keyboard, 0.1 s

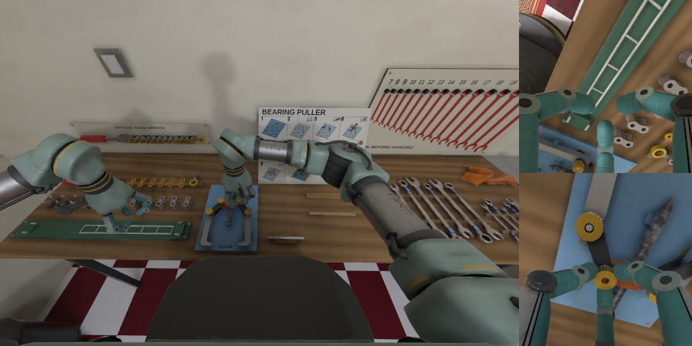R -71 512 354, 0 100 0, -99 0 16, 19, tips 0 -18 146, 15 9 146, -15 8 147. L -375 466 259, 0 100 0, -87 0 49, 24, tips 0 20 133, 17 -10 133, -17 -10 133. Base. Head 0 46. Camera 566, 0 73 69, 100 0 0

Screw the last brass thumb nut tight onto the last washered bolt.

R> q2 x15 thumb 0 -4 2 index 4 2 2 middle -4 3 3 L> x1
